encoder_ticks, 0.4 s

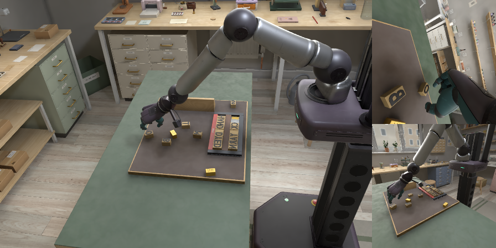R joints -11 62 -11 80 27 -6 -52, 723 10 78, 19 -43 -88, 91 42 -1, 27, tips 15 17 124, 15 76 125, 6 43 74, -10 40 66, -21 39 59. Torso joints 778. Base. Camera 336 1000 901, 18 -77 -62, -98 -18 -7
1918,2755,1923,2960,2352,1981,1457,27,15,17,124,15,76,125,6,43,74,-10,40,66,-21,39,59,778,0,0,2048

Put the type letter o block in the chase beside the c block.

1904,2793,1905,2911,2351,1983,1456,28,15,17,124,15,76,125,7,43,74,-10,40,66,-21,40,59,778,0,0,2048
